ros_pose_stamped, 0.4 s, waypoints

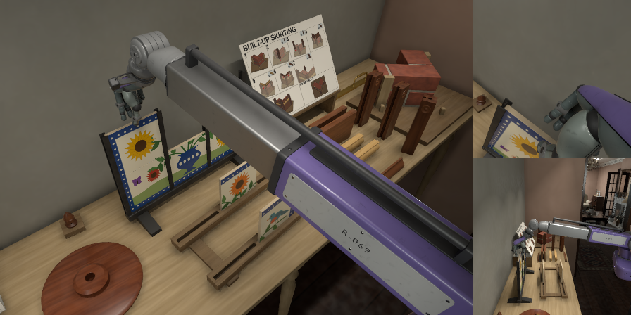R 813 329 365, -9 5 -99, 93 36 -6, 26, tips 15 26 122, 24 68 124, 3 67 123, -8 29 72, -18 31 65. Base. Camera 30 384 904, 67 -30 -68, -41 -91 0
pose: {position: {x: 0.8134, y: 0.3291, z: 0.3650}, orientation: {x: -0.564, y: -0.824, z: 0.002, w: 0.051}}
gripper: {position: 0.0261}
thumb: {thumb_x: 0.0150, thumb_y: 0.0264, thumb_z: 0.1220}
index: {index_x: 0.0237, index_y: 0.0679, index_z: 0.1236}
middle: {middle_x: 0.0033, middle_y: 0.0670, middle_z: 0.1225}
ring: {ring_x: -0.0079, ring_y: 0.0294, ring_z: 0.0722}
little: {little_x: -0.0176, little_y: 0.0306, little_z: 0.0645}
base: {forward: 0.0000, left: 0.0000, turn_left: 0.000}

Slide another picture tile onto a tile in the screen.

pose: {position: {x: 0.7831, y: 0.2586, z: 0.3927}, orientation: {x: -0.577, y: -0.816, z: 0.005, w: 0.021}}
gripper: {position: 0.0340}
thumb: {thumb_x: 0.0151, thumb_y: 0.0224, thumb_z: 0.1221}
index: {index_x: 0.0236, index_y: 0.0724, index_z: 0.1228}
middle: {middle_x: 0.0063, middle_y: 0.0720, middle_z: 0.1225}
ring: {ring_x: -0.0091, ring_y: 0.0308, ring_z: 0.0765}
little: {little_x: -0.0178, little_y: 0.0316, little_z: 0.0676}
base: {forward: 0.0000, left: 0.0001, turn_left: 0.000}
